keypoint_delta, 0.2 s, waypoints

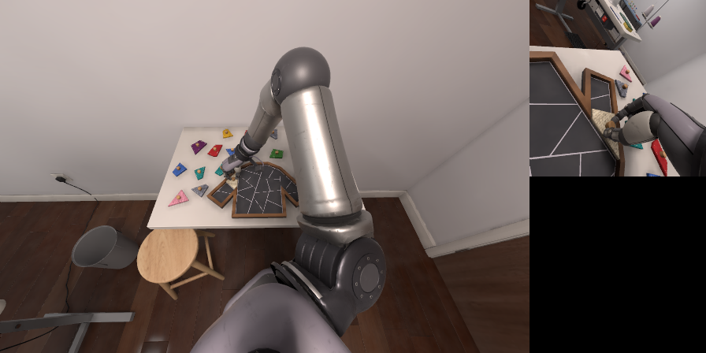R -121 569 385, 0 100 0, -98 0 -19, 4, tips 12 29 105, 13 53 106, 5 37 56, -9 35 50. Base. Head -40 55. Camera 601, 0 82 57, 100 0 0

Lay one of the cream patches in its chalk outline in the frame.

R497483501504500501495500499t500497500i500504500m500500500 B500500500 E501500
